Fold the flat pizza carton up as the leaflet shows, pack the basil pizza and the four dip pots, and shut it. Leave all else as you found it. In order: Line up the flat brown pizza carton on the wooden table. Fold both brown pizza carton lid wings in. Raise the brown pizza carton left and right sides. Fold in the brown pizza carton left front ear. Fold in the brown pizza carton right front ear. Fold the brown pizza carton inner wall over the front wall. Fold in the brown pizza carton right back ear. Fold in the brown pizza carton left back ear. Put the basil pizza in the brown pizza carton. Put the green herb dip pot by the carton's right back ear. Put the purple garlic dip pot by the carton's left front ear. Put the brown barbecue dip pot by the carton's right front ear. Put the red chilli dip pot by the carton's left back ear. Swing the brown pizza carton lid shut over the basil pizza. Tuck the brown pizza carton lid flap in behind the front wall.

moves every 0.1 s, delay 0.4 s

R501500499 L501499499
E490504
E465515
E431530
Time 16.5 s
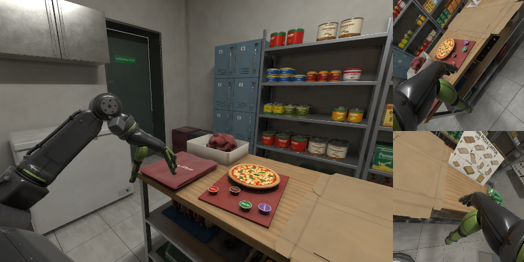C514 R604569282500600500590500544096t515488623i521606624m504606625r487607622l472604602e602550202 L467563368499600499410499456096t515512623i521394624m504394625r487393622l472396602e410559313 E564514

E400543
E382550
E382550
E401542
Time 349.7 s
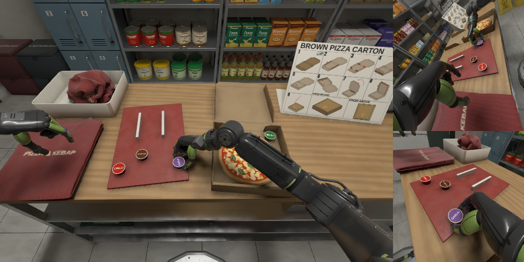C549 R485638334461586468436500577020t515521625i515570626m506543574r490540565l479539559e579608284 L398606328516598509415518450039t518492624i521419626m507456574r490459566l479461560e366554241 E500549

Rt501512498i501488498m500500497r500500497
Ri501489498m500500497r500500497l501501498
Rm500500497l501501498
Ri501488497m500500497r500500497l501501498
R501489499m500500497r500501497l500500498
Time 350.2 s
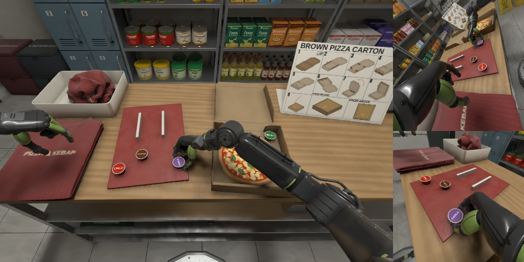C549 R485638334461586468436500577019t515523624i516569625m506543571r490540562l479539557e579609284 L398606328516598509415518450039t518492624i521419626m507456574r490459566l479461560e366554241 E500549

R501472499m500500497l500500498
R506464498m500500497r500501498l500500498
R514467495e514486506
R525478490t501512497m500501498r500501499l500501498
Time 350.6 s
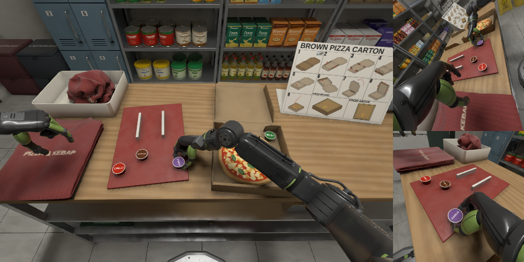C549 R485636334461586468436500577019t515523624i515569625m507543567r490540559l479540554e579608285 L398606328516598509415518450039t518492624i521419626m507456574r490459566l479461560e366554241 E500549

R537488485
R546496482
R549498481m500501499r499501499
R548500481
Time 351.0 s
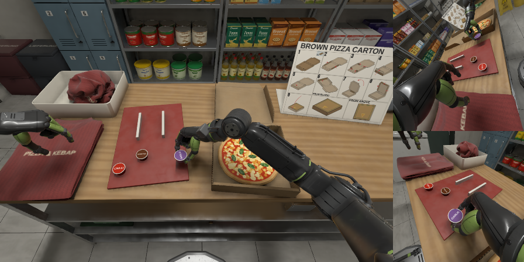C549 R491624332461587469436499577019t515523624i515569625m507544564r490541557l479541552e585603286 L398606328516598509415518450039t518492624i521419626m507456574r490459566l479461560e366554241 E500549

R544502482
R536506486
R524513491
R513520495
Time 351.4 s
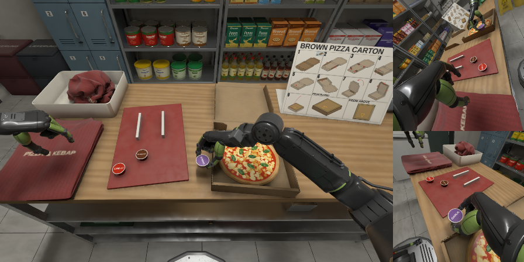C549 R510623325461587469436499577019t515523624i515569625m507545563r490542556l478541551e602601275 L398606328516598509415518450039t518492624i521419626m507456574r490459566l479461560e365554242 E500549

R505525497
R502524498
R501519499
R501515499
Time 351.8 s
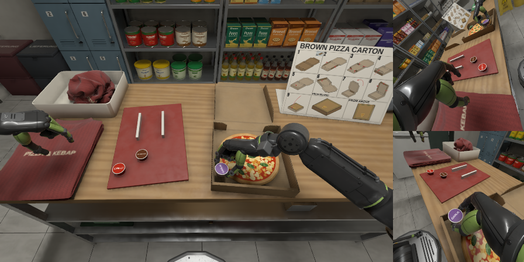C549 R521628321461586468436499577019t515523624i515569625m507545563r490542556l478541551e610599266 L398606329516598509415518450039t518492624i521419626m507456574r490459566l479461560e365554242 E500549

R501512499
R501508499
R500503499
hold
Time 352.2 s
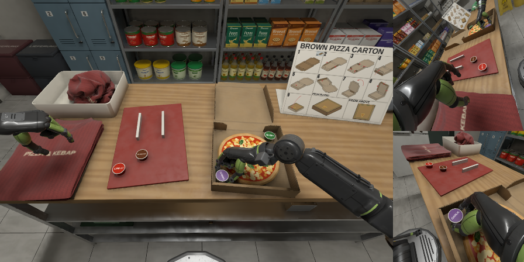C549 R521637321461586468436500577019t515523624i515569625m507545563r490542556l478541551e609601264 L398606329516598509415518450039t518492624i521419626m507456574r490459566l479461560e366554242 E500549

R501499499
hold
Rt500506499i501494499
Rt500499500i500499500
